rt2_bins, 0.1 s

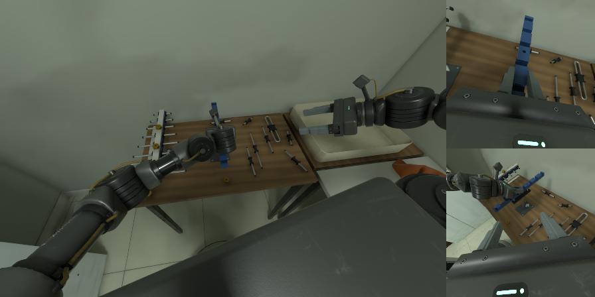R 373 -396 341, 60 60 -53, 70 -71 0, 80. L 589 -180 176, 79 -18 -59, -21 -98 1, 26. Base. Head -21 53. Camera 120 -27 684, 57 -21 -80, -35 -94 0

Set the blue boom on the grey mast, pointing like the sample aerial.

0 128 128 128 128 128 128 70 128 128 126 128 128 128 255 128 128 128 128 128
